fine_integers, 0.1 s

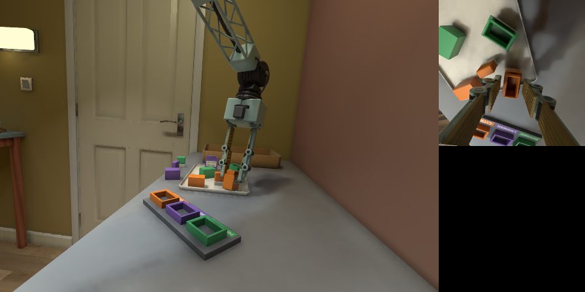R 940 51 69, -26 -8 -96, 28 -96 0, 49. Base. Camera 441 -385 252, 69 71 -15, 72 -69 8
93997,5103,6871,30441,4372,-4148,4891,0,0,0

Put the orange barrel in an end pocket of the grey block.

93931,5029,6571,30442,4372,-4148,2491,4,6,3
